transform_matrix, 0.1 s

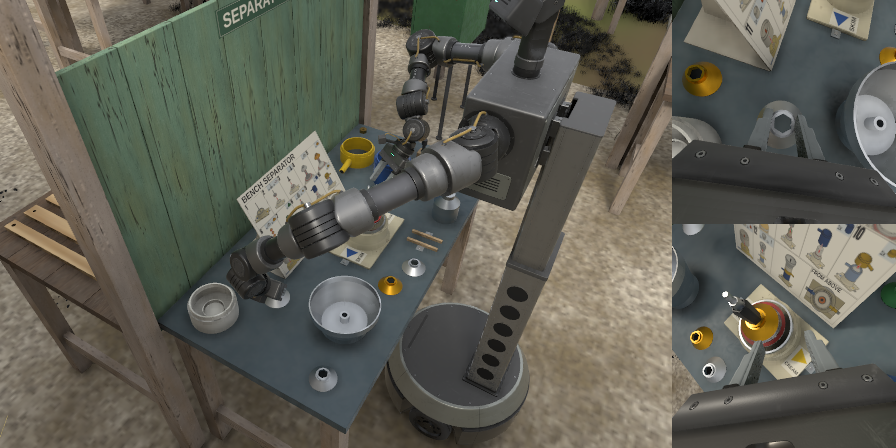R 403 11 177, 33 48 -81, 82 -57 0, 56. L 470 500 99, 7 -57 -82, -99 -11 -1, 31. Base. Camera -134 1179 1194, 37 -62 -69, -86 -52 0
right matrix: 0.463 0.823 0.329 0.403 0.669 -0.569 0.478 0.011 0.581 -0.001 -0.814 0.177; gripper: 0.056
left matrix: 0.087 -0.994 0.068 0.470 -0.813 -0.110 -0.571 0.500 0.575 -0.006 -0.818 0.099; gripper: 0.031
base: 0.000 0.000 0.000

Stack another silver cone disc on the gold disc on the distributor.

right matrix: 0.526 0.764 0.373 0.418 0.622 -0.645 0.444 -0.048 0.580 -0.001 -0.814 0.171
left matrix: -0.001 -1.000 -0.004 0.480 -0.815 0.003 -0.579 0.445 0.579 0.002 -0.815 0.123; gripper: 0.000
